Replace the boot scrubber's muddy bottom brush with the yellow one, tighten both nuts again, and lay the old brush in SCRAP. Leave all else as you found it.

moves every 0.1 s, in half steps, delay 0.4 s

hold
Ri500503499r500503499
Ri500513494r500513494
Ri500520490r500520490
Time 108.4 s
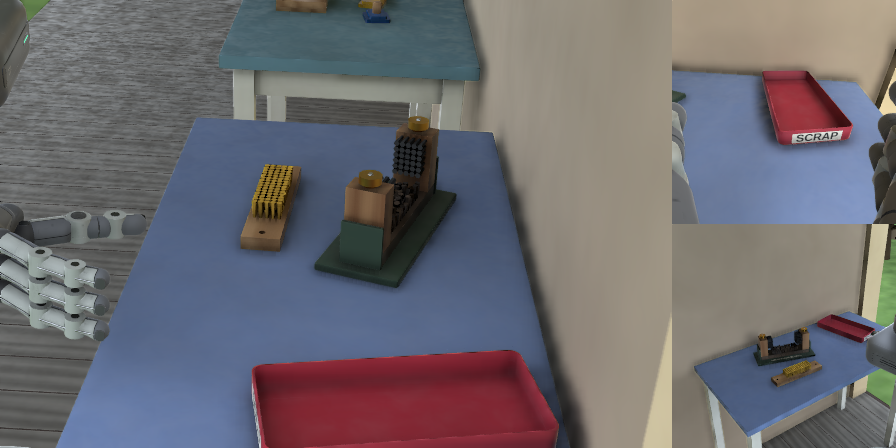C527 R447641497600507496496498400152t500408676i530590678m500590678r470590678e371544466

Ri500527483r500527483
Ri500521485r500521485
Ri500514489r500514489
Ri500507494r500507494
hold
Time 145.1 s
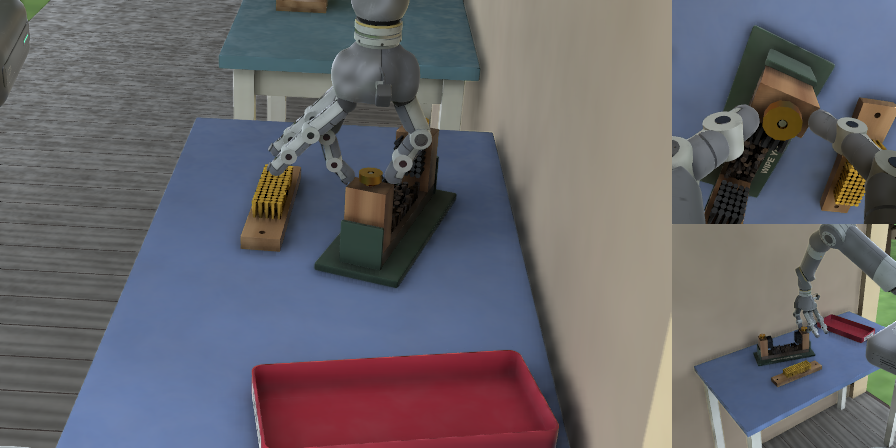C527 R519644570500600500400500498039t500468676i530624657m500530678r470625657e447513596

R500500500498498501500t500509497i500494505m500488495r500496503
R500500500500486500500t500515495i500493506m500481492r500493506
R500500500500470500500t500515495i500492506m500481492r500492506
R500498500500440500500t500515496i500492506m500480493r500492506
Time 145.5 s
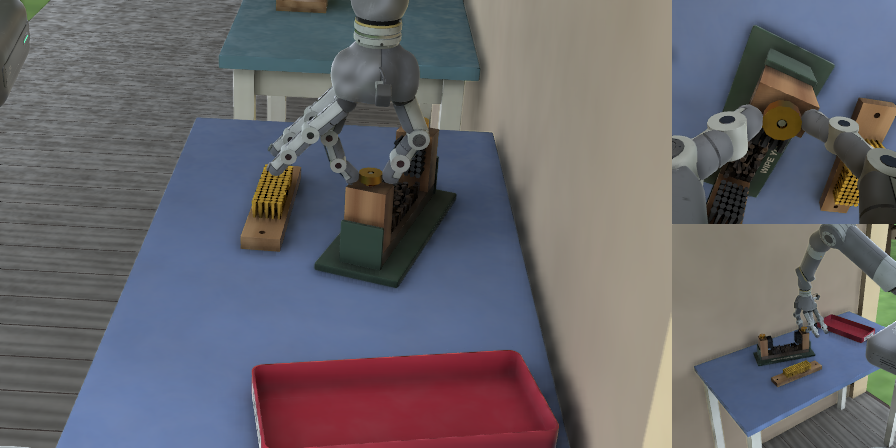C527 R519644570500600500400500497030t500470676i530624657m500524679r470625657e447513596

R500498500500410500500i500492506r500492506
R499498498500396500500i500492505r500492505
R499498498500396500500i500492505r500492505
R499498498500396500500t500514495i500492505r500492505
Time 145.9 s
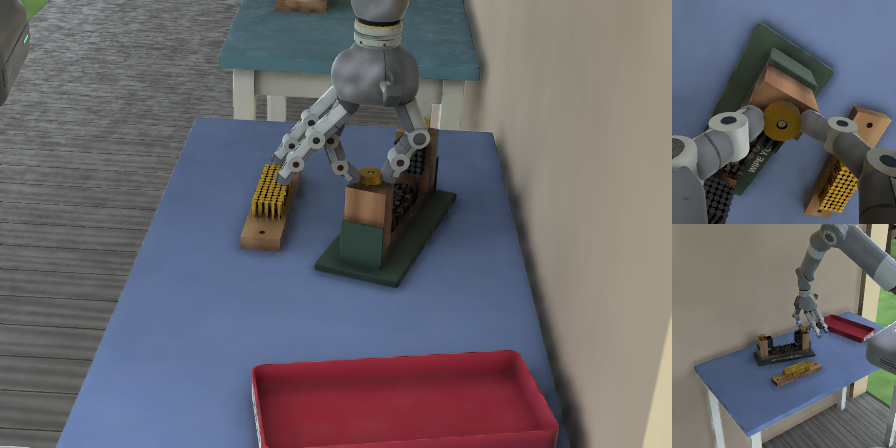C527 R519644570500600500402500480026t500472675i530616663m500522677r470616664e447512595

R500498500500396500500i500492505r500492505
R500498500500396500500i500492504r500492505
R499498498500396500500i500493503m500480492r500493503
R499498498501398502500
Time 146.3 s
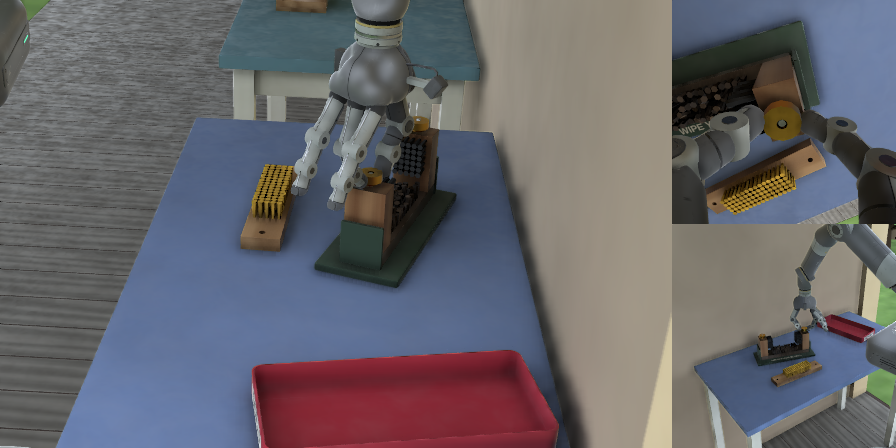C527 R519644570500600500445500417026t500473676i530607670m500522678r470607670e447508586

R500498500501398502500i500496502r500497501
R500498500502396499500
R500498500502396499500
R500498500500396500500
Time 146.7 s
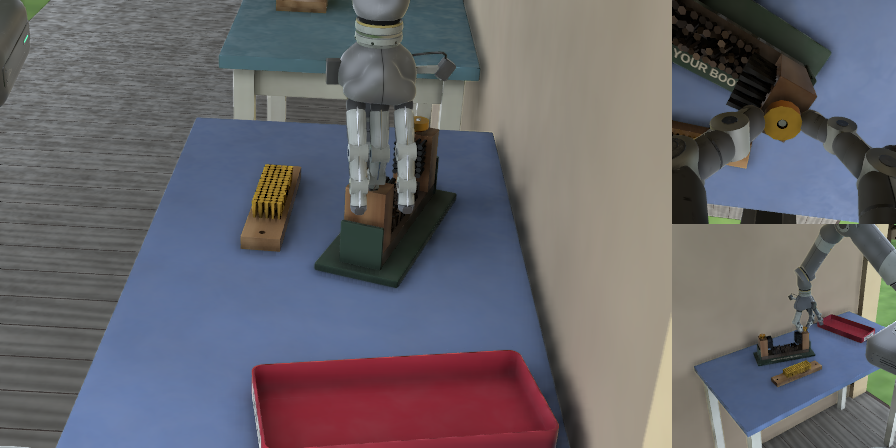C527 R519644570500600499522499402026t500473675i530597675m500522678r470597675e448506577

R500498500500396500500
R500498500500398500500e504502453
R500498500501398502500
R500498500501396502500
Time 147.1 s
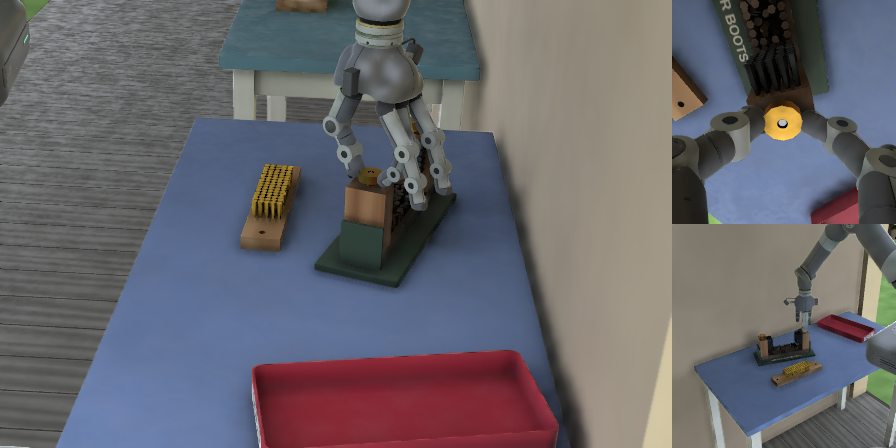C527 R520644570500600500585500448026t500473675i530594676m500522678r470596676e449505568

R498500501500396500500
R498498501500396500500
R498498501500398500500
R498500501500398500500
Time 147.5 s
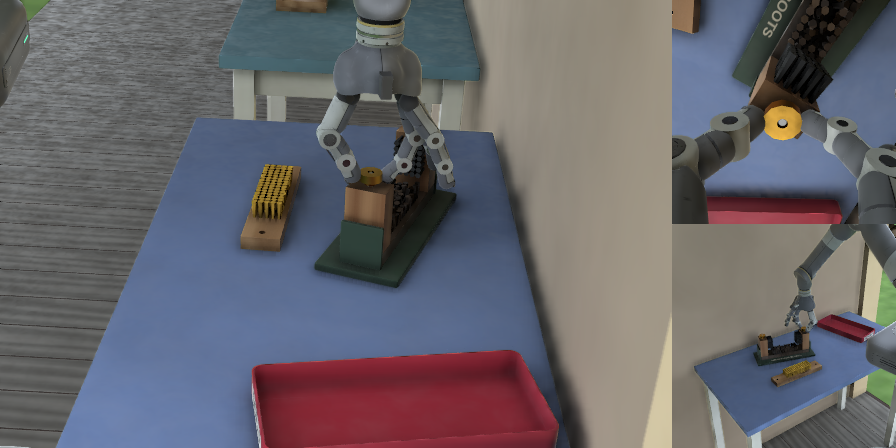C527 R520644570500600500597500525026t500473675i530594677m500522678r470596676e450505559

R498498501500396500500
R498498501501396502500
R498498501501396502500
R498498501500396500500
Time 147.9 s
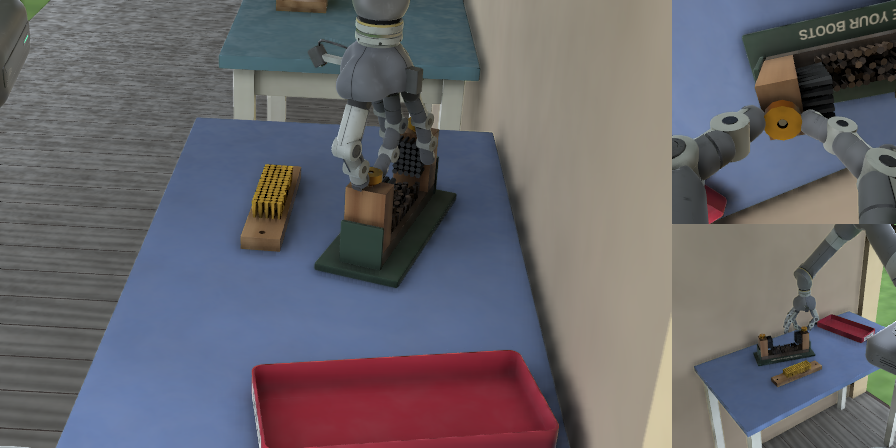C527 R519644571500600500550500587025t500473675i530594677m500522678r470596676e450506551

R498498499500396500500
R498498499500396500500
R498498501500404500500
R498496501500442500500
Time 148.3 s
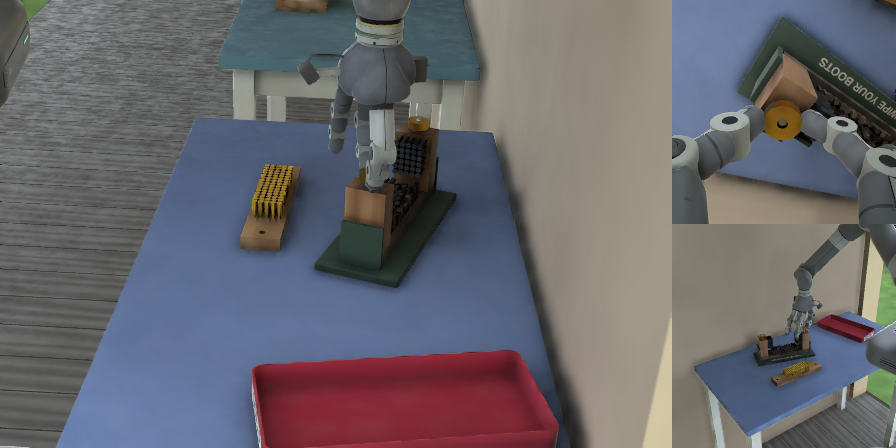C527 R519644571500600500472500596025t500473675i530594677m500522678r470596676e451508543

R498494501500480500500
hold
R498494501
hold
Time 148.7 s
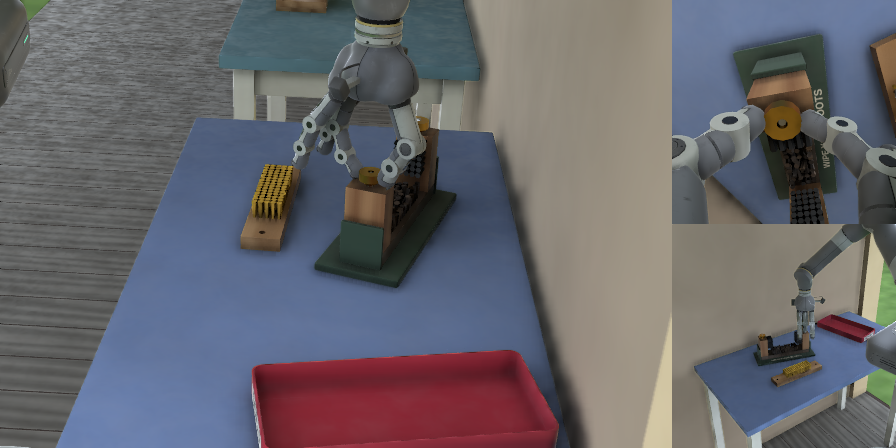C527 R519644570500600500415500553025t500473675i530594677m500522678r470596676e451511536

hold
R498496501t500507498m500490497
R498500501t500501500m500499500
Rt500499500m500501500
R500500500500508500500t500498500m500503500
R500500500500546500500t500497500m500504500
R500500500500586500500t500495500i500509496m500507500r500508496
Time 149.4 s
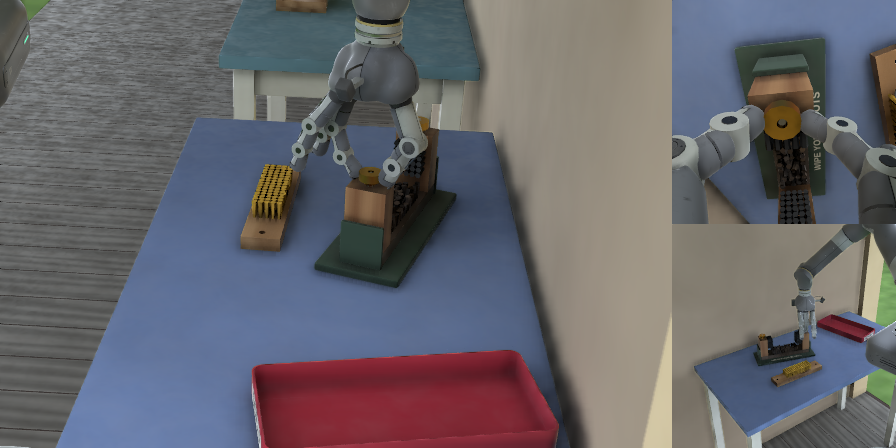C527 R519644570500600500413500549026t500473676i530594677m500522678r470596676e451511536

R501500502500604500500i500519490r500517491
R502500501500608500500t500498500i500523486r500517490
R502498499500608500500i500518487r500516489
R500498500500608500500i500511491r500513490
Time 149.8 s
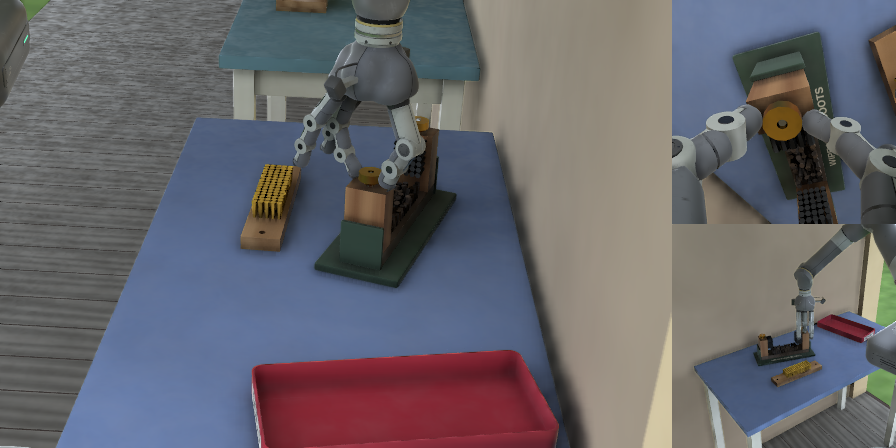C527 R519644570500600500428500569033t500469676i530594676m500526678r470596676e451511537

R500500500498608501500i500507494r500510492
R500500500498610501500r500506495
R502500499500610500500i500503498
R501498498500612500500
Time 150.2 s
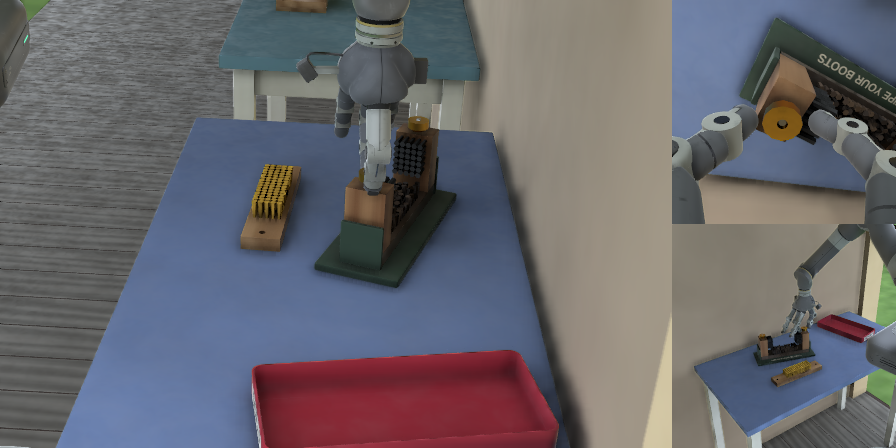C527 R519644571500600500502500600041t500467676i530618662m500531678r470616664e451508544

R501498498500614500500r500501499
R500500500500614500500
R500500500500614500500e497496534
R499500498500614500500
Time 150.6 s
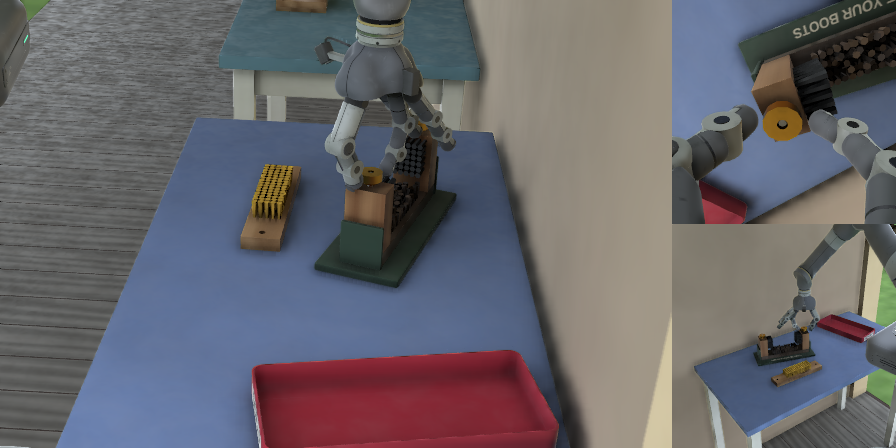C527 R519644570500600500577500564041t500467676i530624657m500531678r470624658e450506553

R498500499500614500500
R498500499498614501500
R498500501498614501500
R500500500500614500500
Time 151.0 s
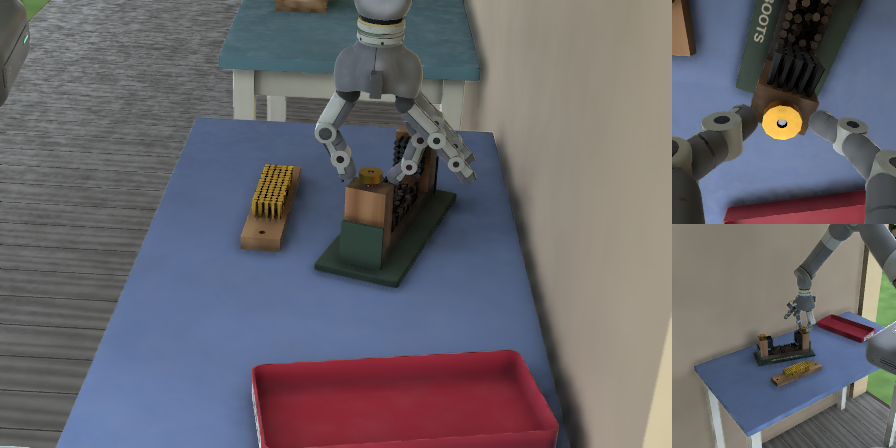C527 R520643570500600500598500481041t500467676i530625657m500531678r470625657e450505561

R499500498499614498500
R498500499499614498500
R498500501500612500500
R498500501500614500500
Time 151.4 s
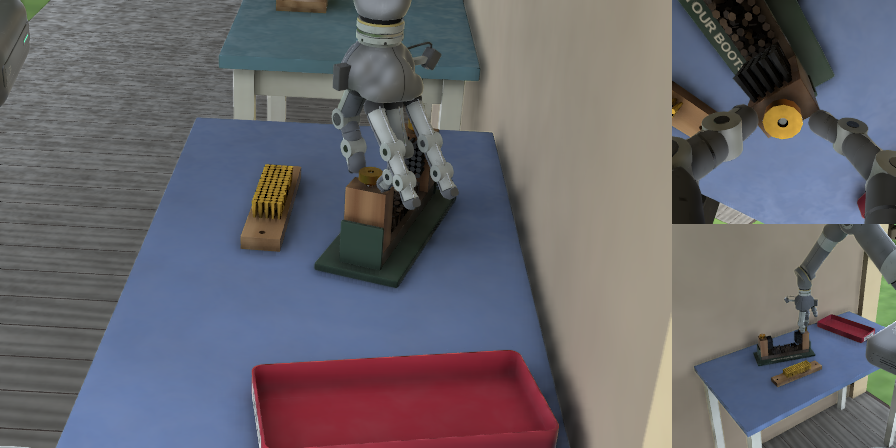C527 R519644570499600500547500412041t500466676i530625657m500531678r470625657e449505571

R498500501498614501500e495512545
R499500502498614501500
R501500502500614500500
R501502502500614500500
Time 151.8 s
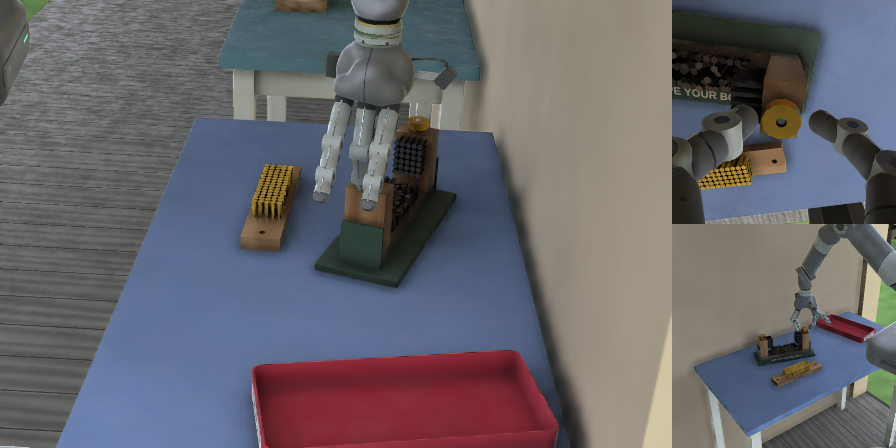C527 R519643570500600500462500408041t500467676i530625657m500531678r470625657e448507581

R500500500500586500500
R500500500500540500500
hold
hold
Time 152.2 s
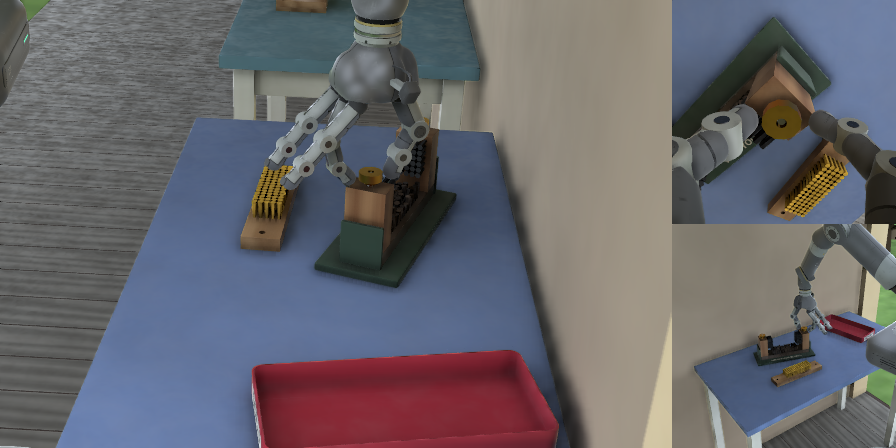C527 R519644570500600500404500472041t500467676i530625657m500531678r470625657e447510591

hold
Rt500509500m500492500
Rt500502499m500497499
Rt500507498i500498502m500490497r500496504
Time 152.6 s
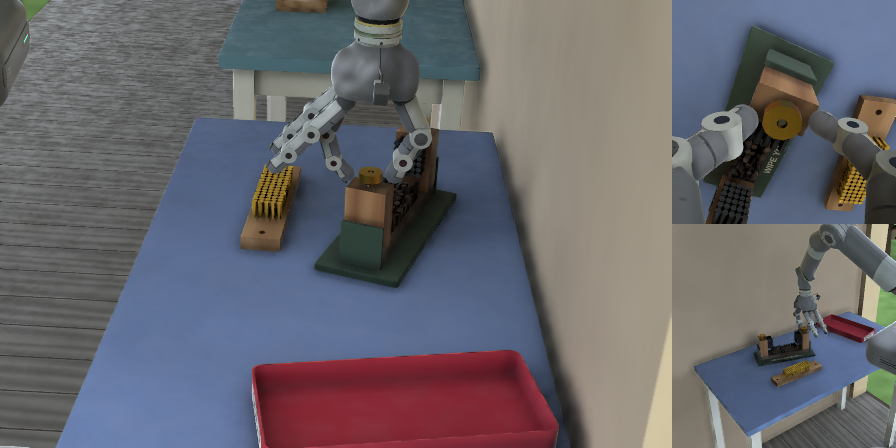C527 R519644570500600500400500501041t500467676i530625657m500531678r470625657e446513596

Rt500501500i500500499m500495500r500500501
Rt500499500m500498501
R499500498500496500500t500503499i500500499m500496499
R499500498500486500500t500510497i500499501m500488495r500496503
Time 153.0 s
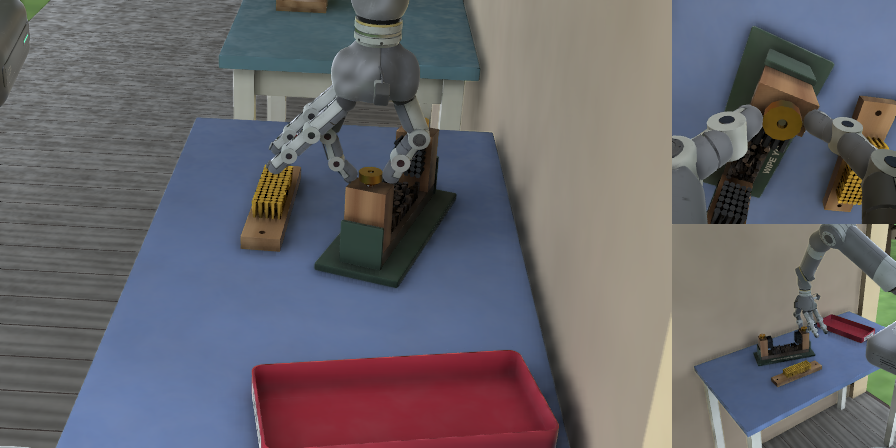C527 R519644570500600500400500500033t500470676i530625657m500526678r470625657e446513596

R500500500500470500500t500514496i500496503m500481493r500492506
R500498500500438500500i500494505r500491507
R499498498500410500500t500514496i500493505m500481493r500494504
R499498498500398500500i500495503r500497502
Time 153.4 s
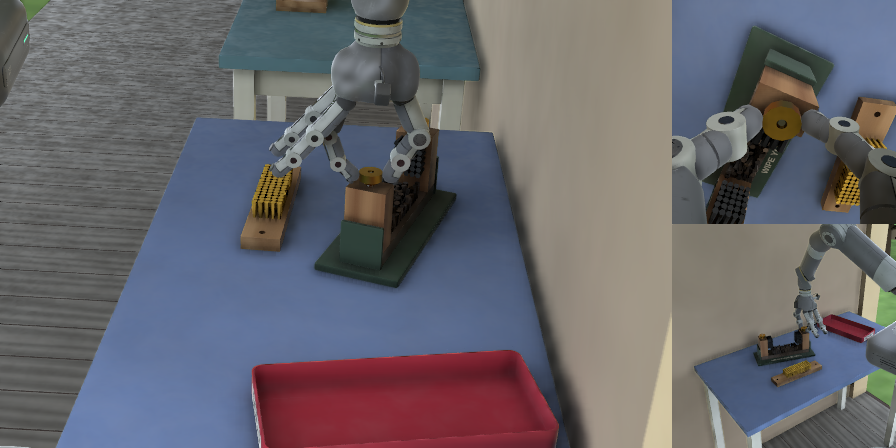C527 R519644570500600500400500497029t500471675i530619662m500523677r470623658e447513596

R499498498500396500500
R499498498500396500500i500494504r500502499
R499498498500396500500i500492504
R499498498500396500500
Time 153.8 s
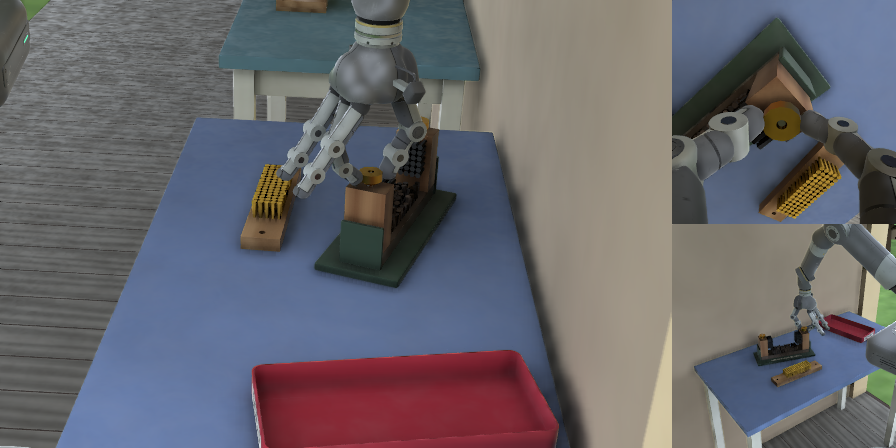C527 R519644570500600500415500447026t500472675i530611668m500522677r470608670e447510591

R499498498500396500500
R500498500500396500500i500494503
R499498498501396502500
R499500498501398502500i500494503
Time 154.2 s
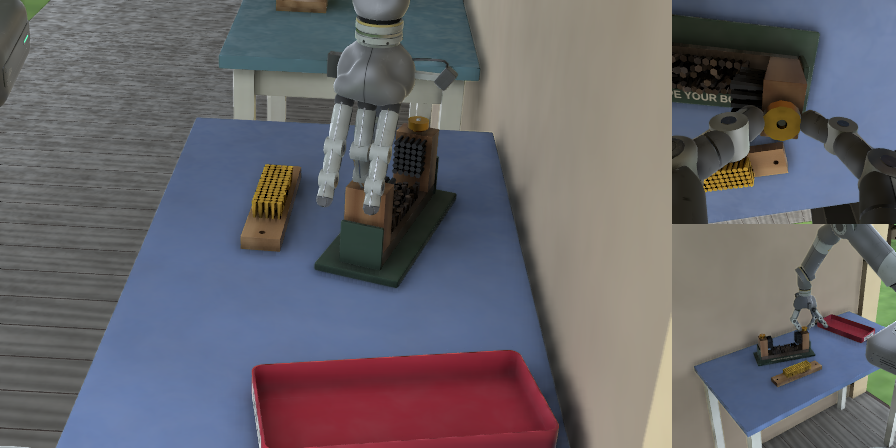C527 R519644570500600500480500402026t500473675i530603673m500522677r470608671e448507581

R500500500500398500500e504496451
R499498498500396500500
R499498498500396500500
R500500500500396500500
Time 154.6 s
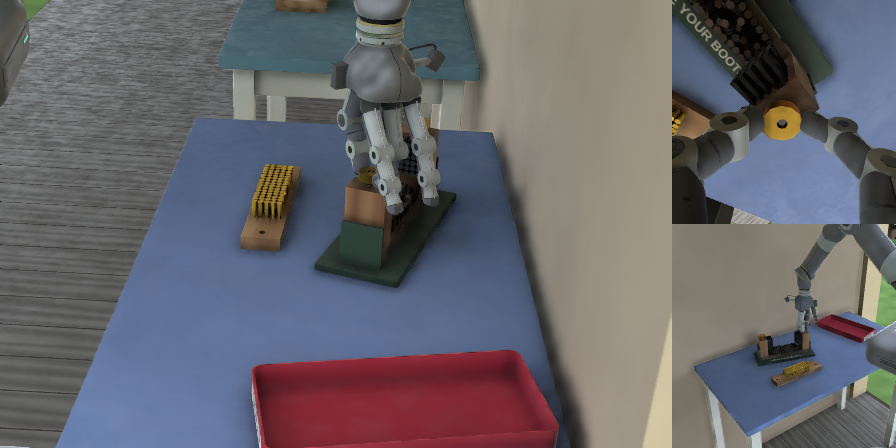C527 R520644570500600500557500418026t500473675i530597675m500522677r470608670e449505573

R500498500501396502500
R499498498501396502500
R498500501500396500500
R498500501500396500500
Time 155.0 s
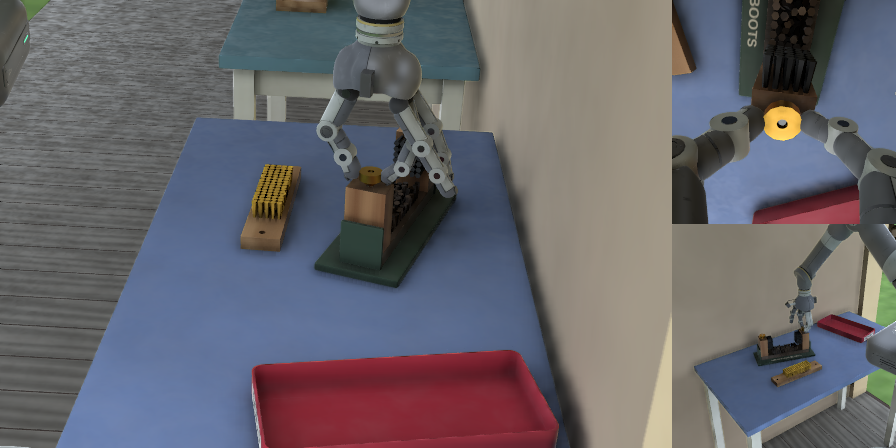C527 R520644570501600499599499484026t500473675i530595676m500522677r470608670e449505563

R498500501501398502500
R500500500500398500500
R500500500500396500500
R498500501500396500500
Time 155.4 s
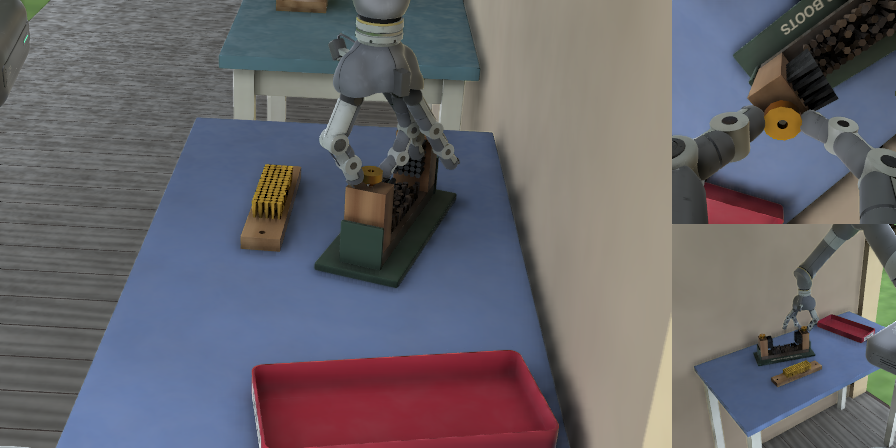C527 R519643570500600500580500560026t500473675i530595676m500522677r470608670e450505555

R498500501500396500500
R498498499500396500500
R498498499500396500500
R498500501500396500500
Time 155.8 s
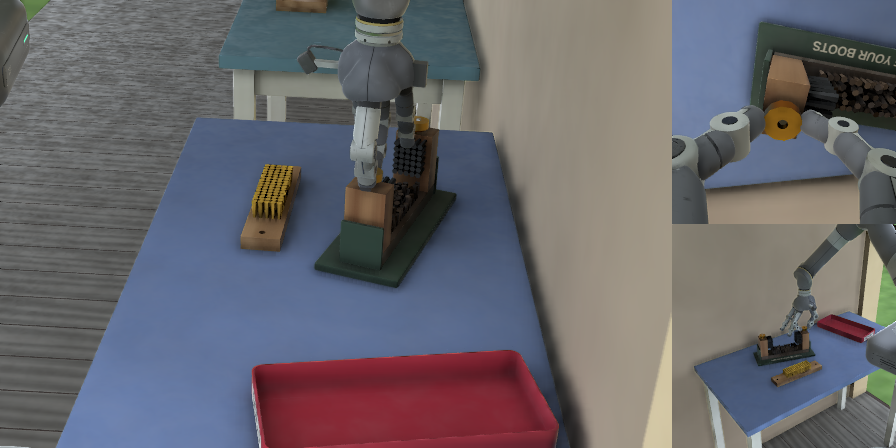C527 R519643571500600500512500599026t500473675i530595677m500522677r470608670e451507547

R500500500500404500500
R499496498500442500500
R500494500500480500500
hold
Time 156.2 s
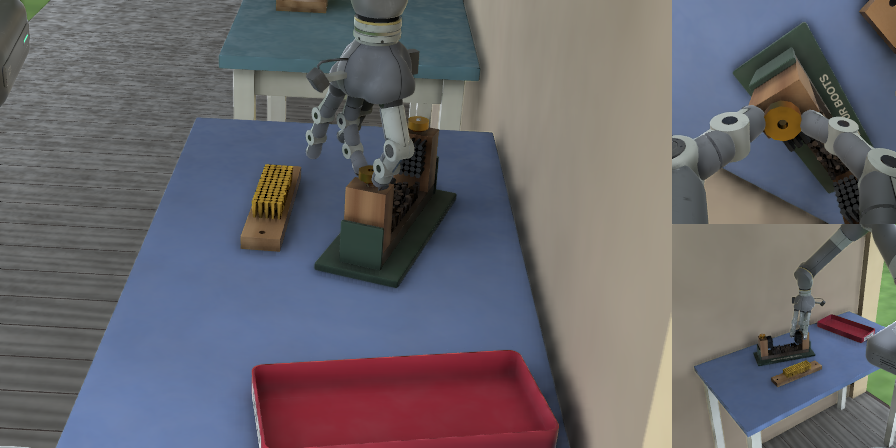C527 R519643570500600500437500578026t500473675i530595677m500522677r470608670e451509540

hold
hold
R498484501
R500466500500504500500
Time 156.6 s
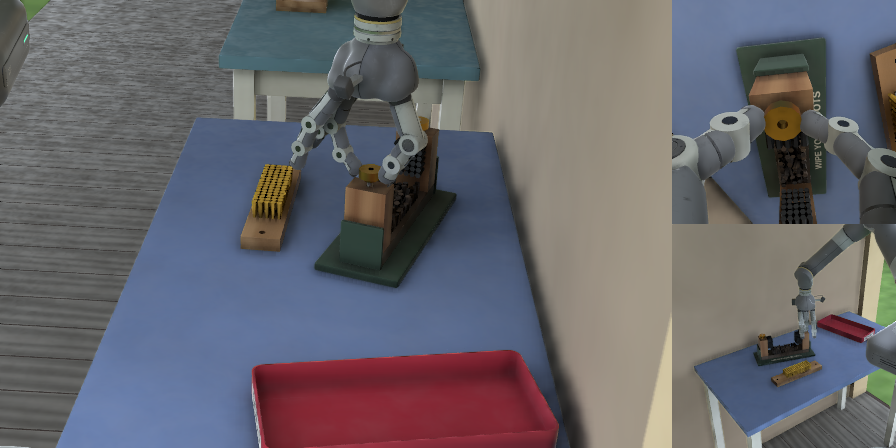C527 R519643570500600500413500550026t500473675i530595677m500522677r470608670e451510536

R499452496500524500500
R499450490500546500500
R499460480501564502500
R498478469501576502500
R499500463500578500500
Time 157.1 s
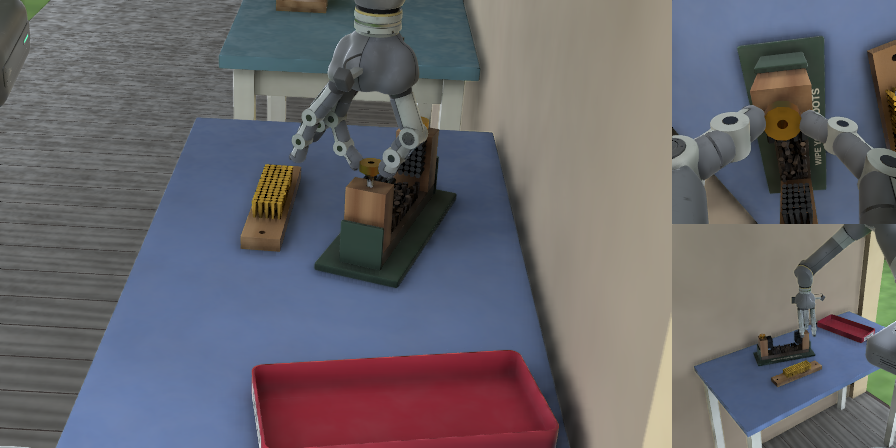C527 R519639570500600500414500551025t500474675i530595677m500522677r470608670e449509536

R499514463500578500500
R498524468500580500500
R498530469500580500500
R499534471500578500500
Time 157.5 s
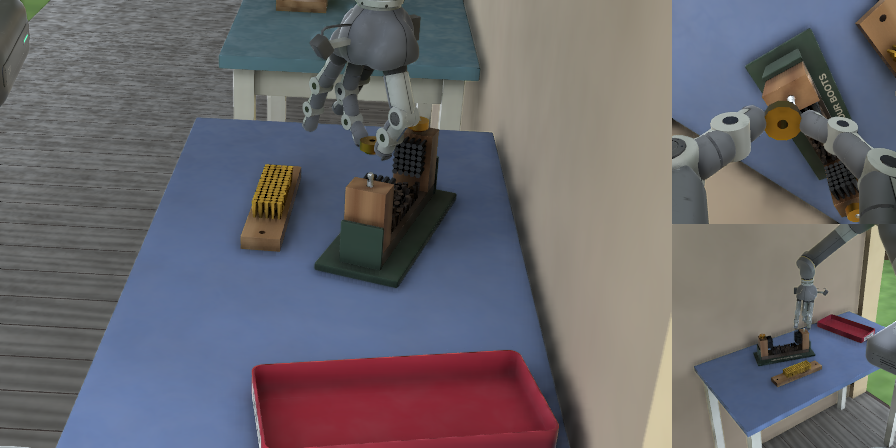C527 R519631566500600500446500584025t500474675i530595677m500522677r470608670e444503538

R499534471500578500500
R500534475500580500500
R498536478500580500500
R498538478498578501500e517516510
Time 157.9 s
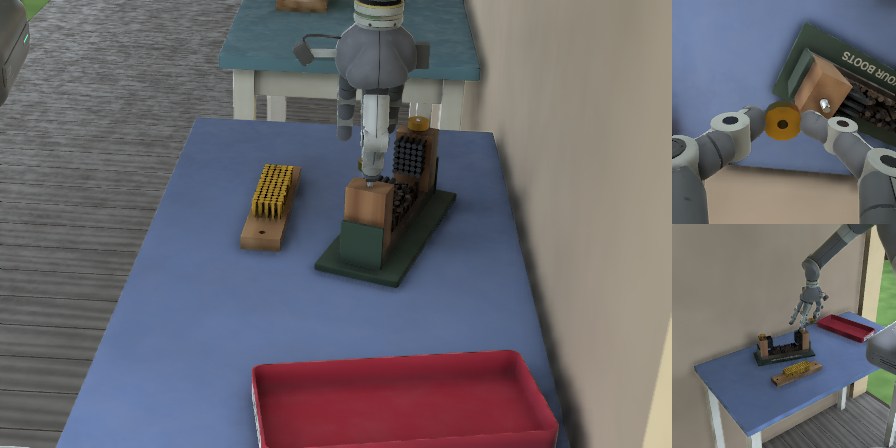C527 R518636559500600500504500600025t500474675i530595677m500522677r470608670e445503540

R498538478498578501500
R499538482499580498500
R498538484499580498500
R498538484500578500500
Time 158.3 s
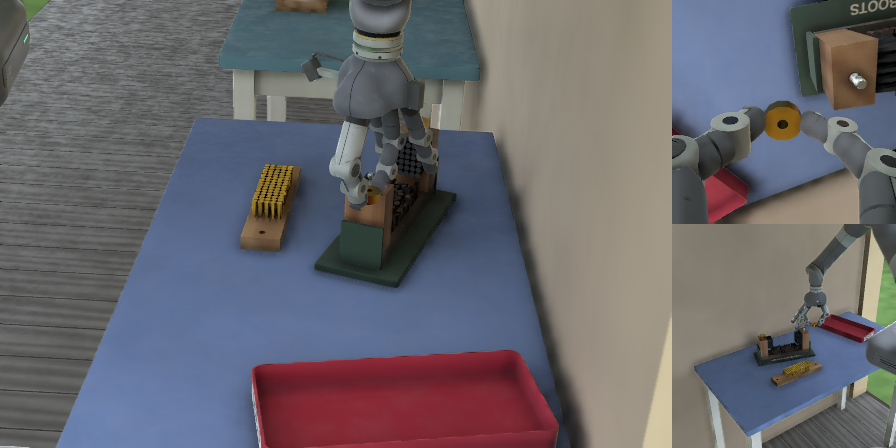C527 R518644553500600500561500579025t500474675i530595677m500522677r470608670e448505543

R500540484500578500500
R498542486500580500500
R499540488499578498500
R499540490499578498500
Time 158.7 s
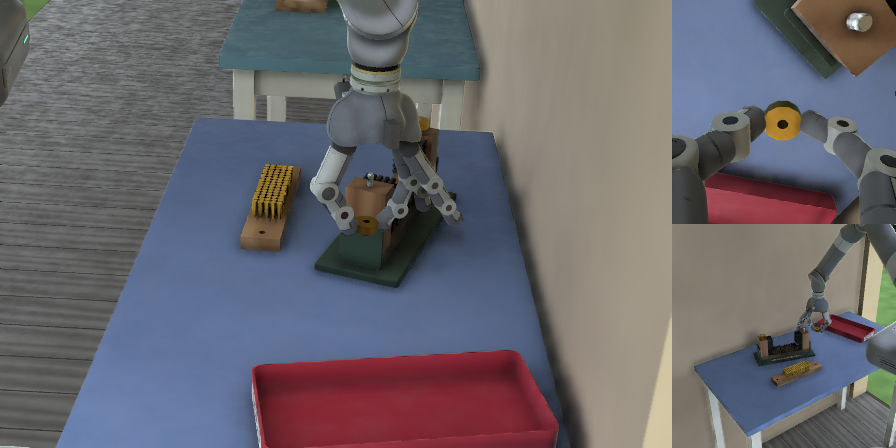C527 R518653549500600500596500529025t500474675i530595677m500522677r470608670e452509546

R500542492500576500500
R500544494500562500500
R499544496499546498500
R499538498499524498500
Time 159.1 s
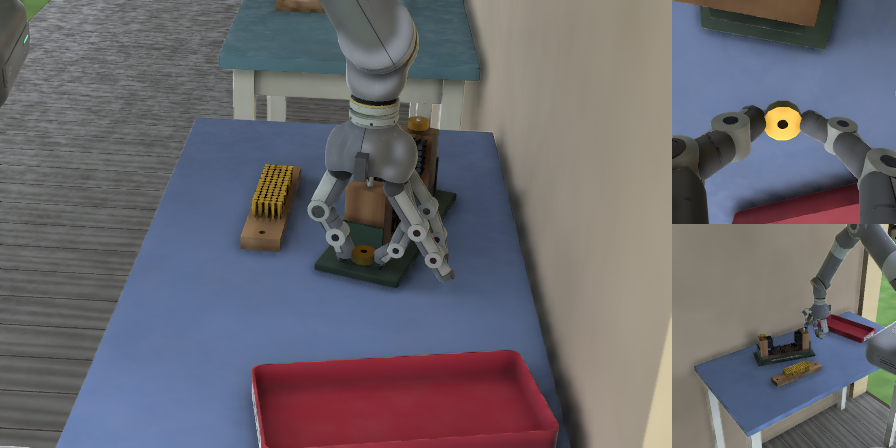C527 R518662545500600500595500469025t500474675i530595677m500522677r470608670e457515551

R500528500
R500514500
hold
hold
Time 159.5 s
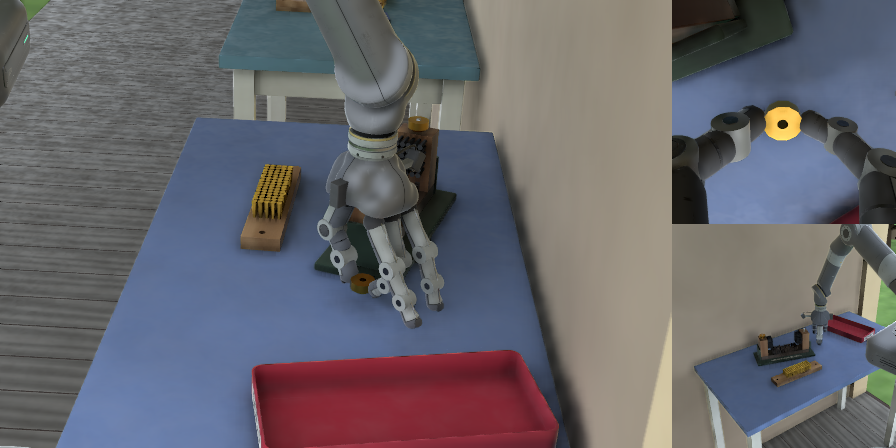C527 R518672544500600500569500428025t500474675i530595677m500522677r470608670e462521555

R498500501500500500500
Rt500509497m500485495
Rt500503499m500495498
Rt500499500m500501500
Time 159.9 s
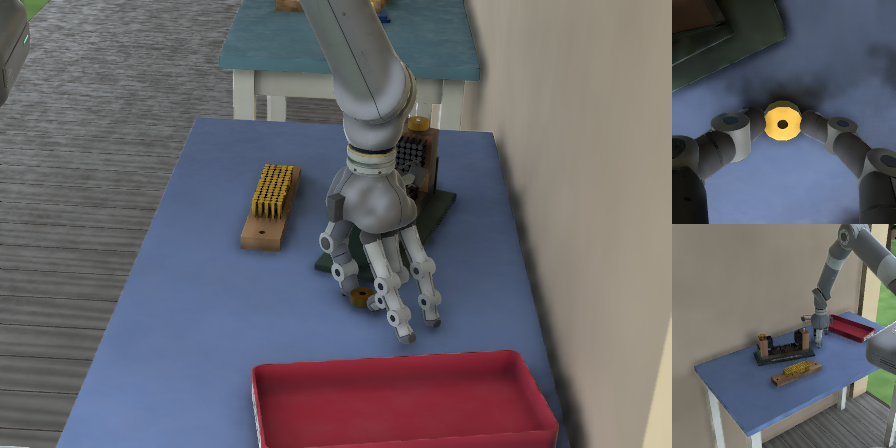C527 R518675544500600500567500426025t500474675i530595677m500522677r470608670e464524555

Rt500498500m500502500
R500496500t500497500m500503500
R500480500t500496500m500503500
R500458500500502500500t500493500i500515492m500507500r500508494
R501432504500510500500t500495500i500517491
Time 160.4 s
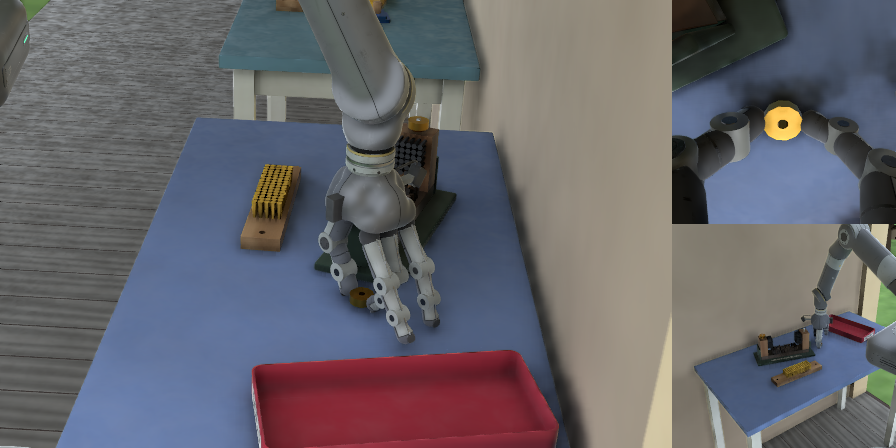C527 R518676544500600500567500426027t500473675i530595677m500523677r470608670e464524555

R502414508500518500500i500517490m500505501r500508494
R504410515500528500500i500515489m500503501r500509493
R506414523501534502500t500499501i500513490r500508493
R508418531501536502500i500510492
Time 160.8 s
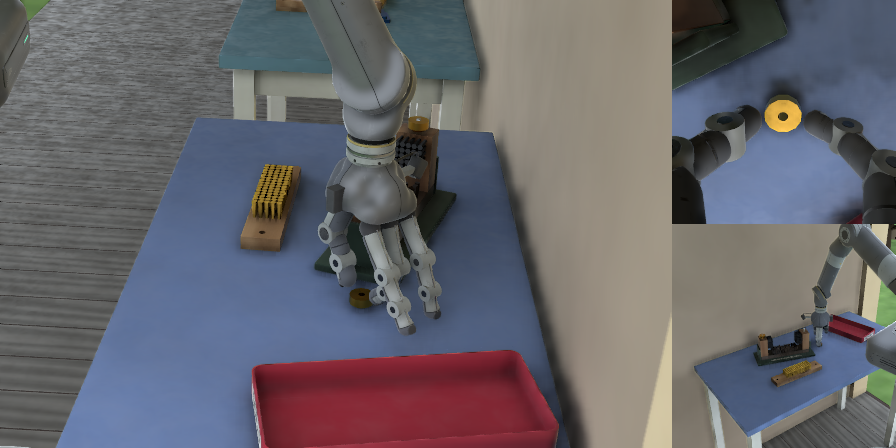C527 R518671544500600500567500426036t500469675i530598675m500528677r470610669e462521555

R510422539501538502500r500505496
R513428548499538502500
R517436556498538501500i500501499
R518444561500538500500
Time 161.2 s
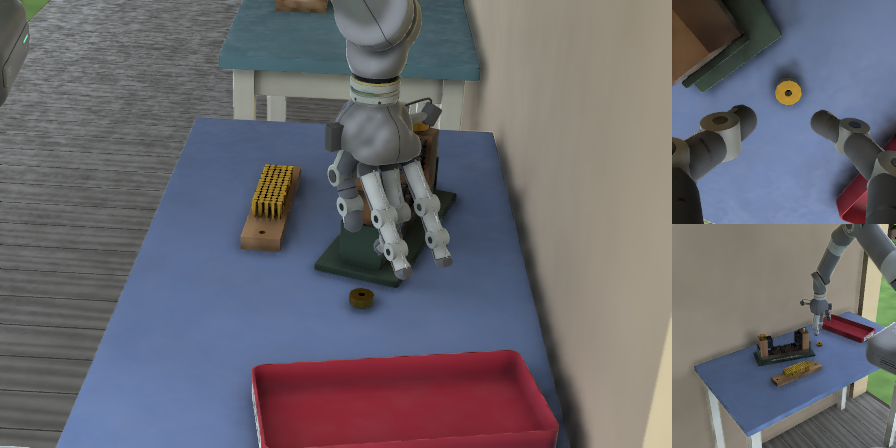C527 R518652547501600500551500414044t500465675i530619662m500533678r470620661e453509561

R518448568501536502500
R519456574500536500500
R520464577500538500500
R521472579500538500500
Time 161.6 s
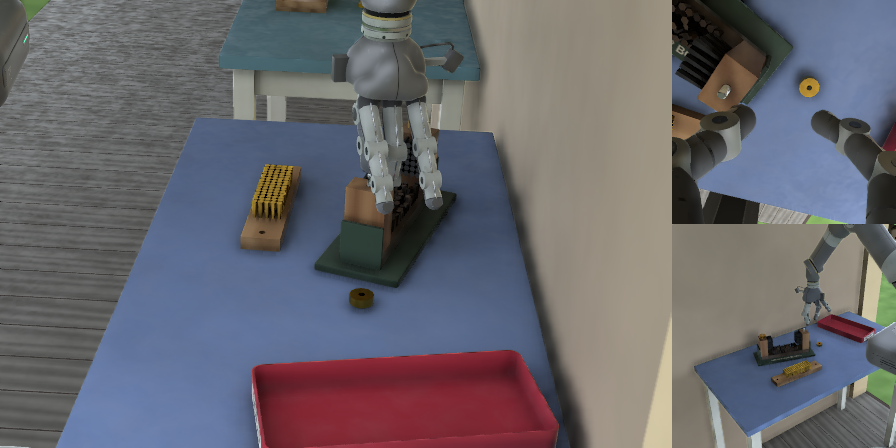C527 R521636558500600500523500403045t500465676i530624657m500533678r470624657e446503570

R521478581500536500500
R522486583500536500500
R522492583500538500500
R522500585500538500500
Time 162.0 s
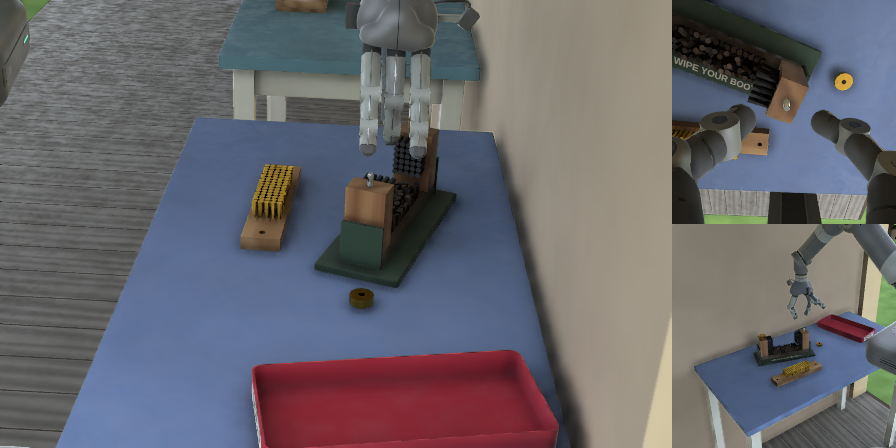C527 R525626573500600500494500400045t500465676i530625657m500533678r470625657e443502580

R522506585502536499500
R522514583502536499500
R523524579500538500500
R520538577500536500500
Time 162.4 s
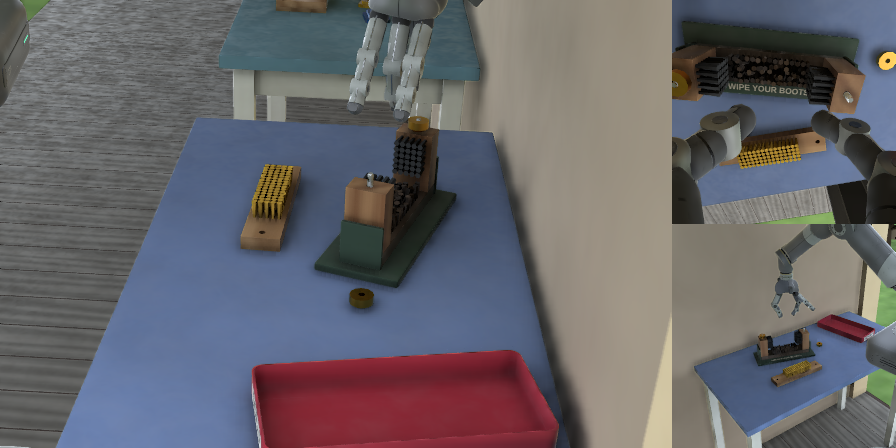C527 R530622592500600499465499406045t500465676i530625657m500533678r470625657e443506591

R518550570499532498500
R513554548501522498500
R506548523502512499500
R502526506
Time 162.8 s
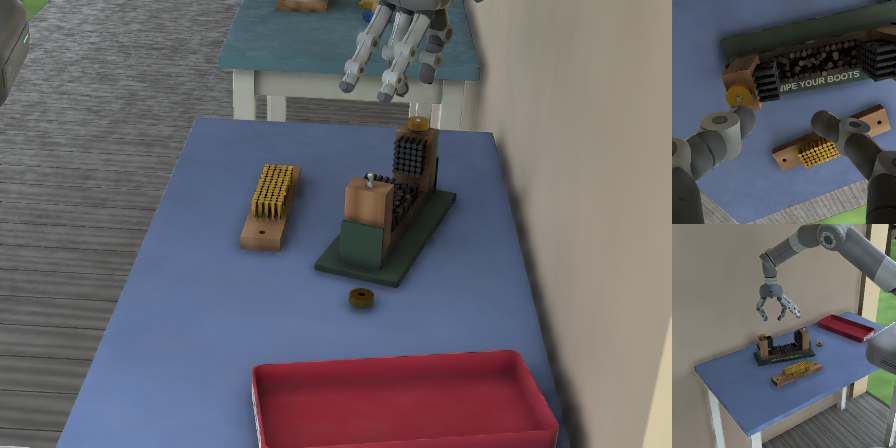C527 R535625610499600500439499420045t500465676i530625657m500533678r470625657e446515601

R500508500
hold
hold
R499504498499494498500
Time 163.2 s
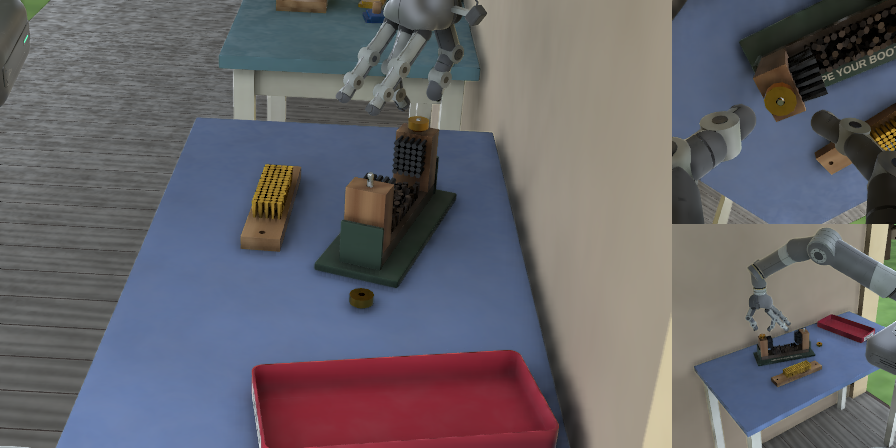C527 R538636622499600499426499433045t500465676i530625657m500533678r470625657e449526608

R499508498499486498500
R500514500500480500500
R502516499500476500500
R501516498500478500500
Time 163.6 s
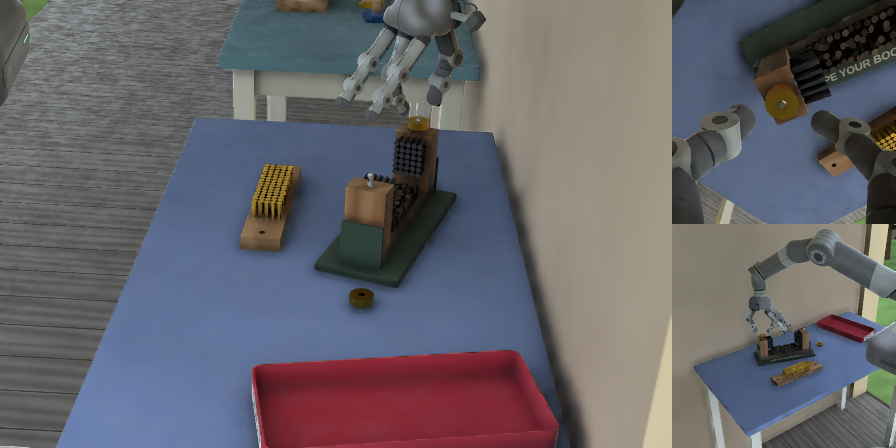C527 R538637622500600500426500433045t500465676i530625657m500533678r470625657e450527608

R499512498500484500500
R500516500
R500522500500498500500
R500516500
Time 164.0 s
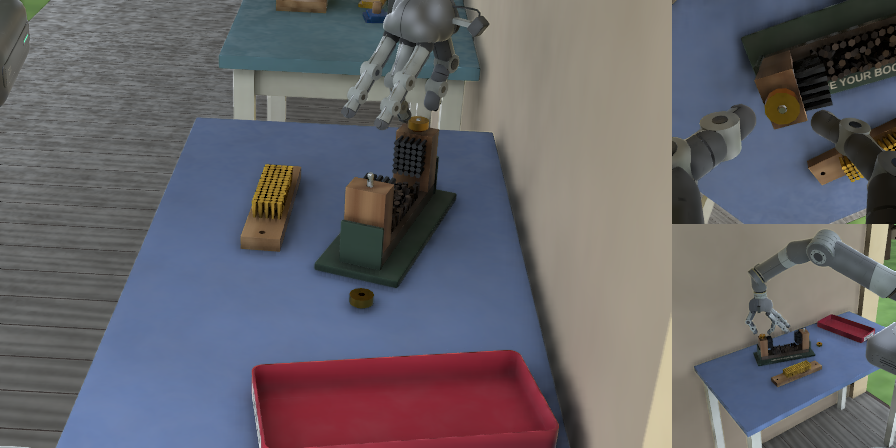C527 R538640622500600500436500423045t500465676i530625657m500533678r470625657e450527608

hold
hold
Rt500505500m500496500
Rt500512500m500488500
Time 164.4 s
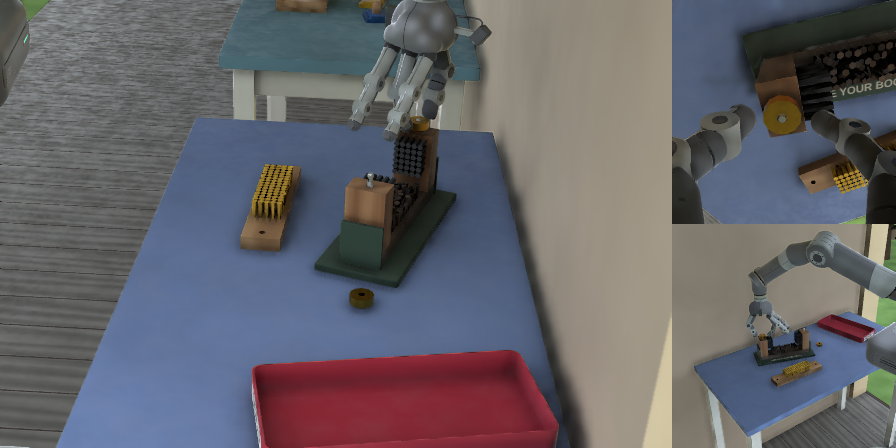C527 R538644622500600500442500418045t500465676i530625657m500533678r470625657e452529607

Rt500505499i500499501m500493499r500498501
Rt500503500i500500499m500498500r500499500
Rt500502499i500500499m500498499
Rt500508498i500497502m500489497r500498502
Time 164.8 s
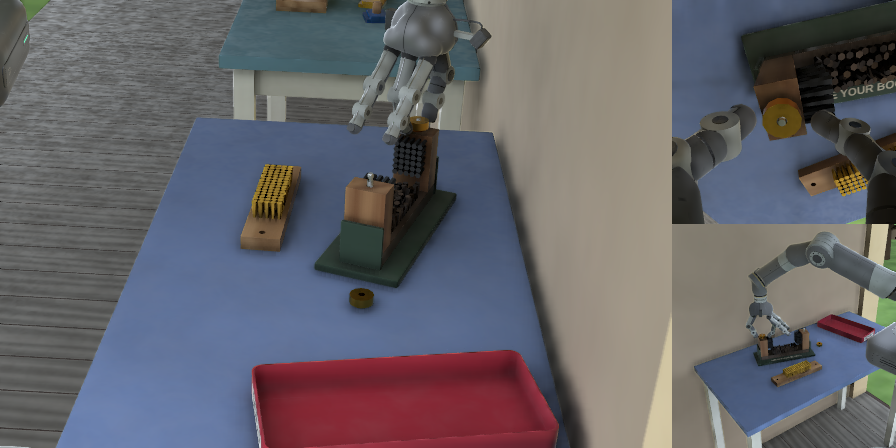C527 R538644622500600500442500418043t500466676i530625657m500532678r470625657e452529607

Rt500514496i500496504m500481494r500497503
R499500498500498500500t500517495i500494505m500478492r500493505
R499498498500486500500i500492506r500492506
R499498498500472500500t500516494i500492506m500479492r500492506
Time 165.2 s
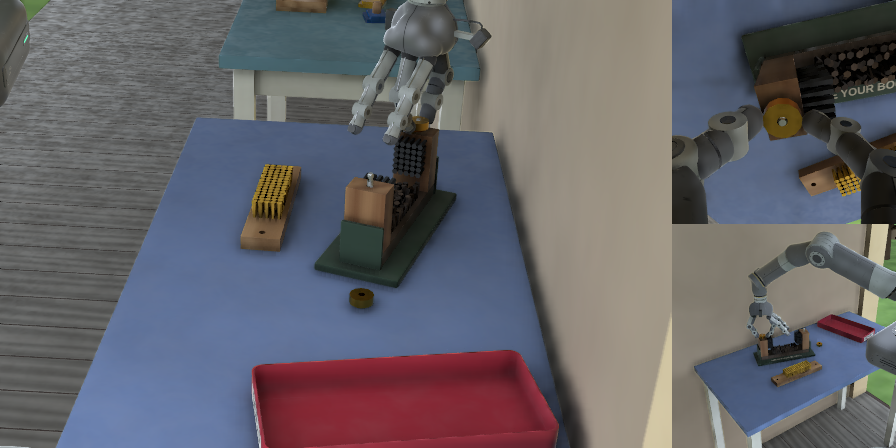C527 R538644622500600500442500418030t500471676i530624657m500525678r470623657e452529607

R499498498500456500500i500492505r500492505
R501498498500448500500i500492505r500492505
R501498498500464500500i500492505r500492505
Ri500493504r500494504
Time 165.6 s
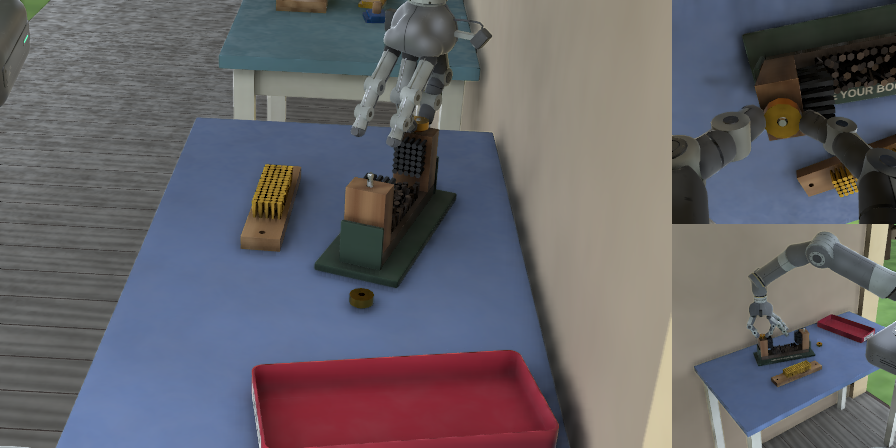C527 R538644622500600500446500416025t500474676i530617662m500522677r470617662e452529607

Ri500493504r500494504
Ri500494504r500494504
R499498498500494500500i500495503r500493504
R499498498500458500500t500515495i500494503r500493504
